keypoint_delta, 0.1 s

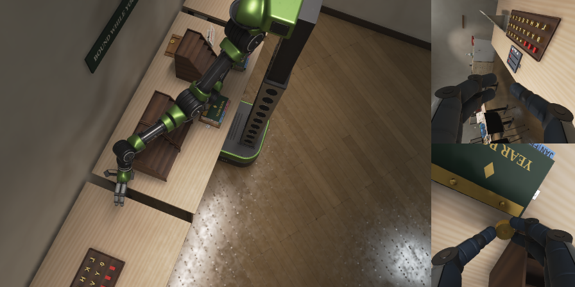R 47 1606 818, -4 100 -5, 18 -4 -98, 17, tips 0 -17 145, 12 17 146, -12 17 146. L -305 1423 249, -12 37 -92, -1 93 38, 18, tips 0 18 146, 12 -17 147, -12 -17 147. Base. Camera 1723, 7 94 35, 100 -7 0

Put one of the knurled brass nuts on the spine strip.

R504500494509500491506502522t500507498i500494498m500495499 L500500500500496498500504502t500500500i500500500m500500500 B500500500
